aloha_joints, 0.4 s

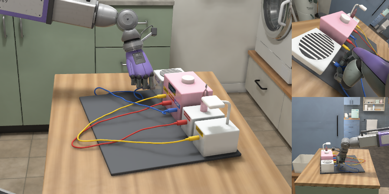R joints 4 80 108 -25 -65 81, 692 -97 38, 9 21 -97, 27 -94 -18, 0, tips 20 37 104, 20 57 104, 7 33 70, -8 29 64, -17 31 56. Torso joints 704. Base. Camera 541 -1441 675, 10 89 -44, 99 -9 4
[0.068, 1.396, 0.108, -0.433, -1.141, 1.415, 0.00, 0.020, 0.037, 0.104, 0.020, 0.057, 0.104, 0.007, 0.033, 0.070, -0.008, 0.029, 0.064, -0.017, 0.031, 0.056, 0.704, 0.000, 0.000, 0.000]

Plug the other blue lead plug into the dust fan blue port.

[0.064, 1.396, 0.113, -0.431, -1.130, 1.419, 0.00, 0.022, 0.049, 0.095, 0.021, 0.048, 0.099, 0.007, 0.033, 0.070, -0.008, 0.028, 0.064, -0.016, 0.031, 0.057, 0.704, 0.000, 0.000, 0.000]
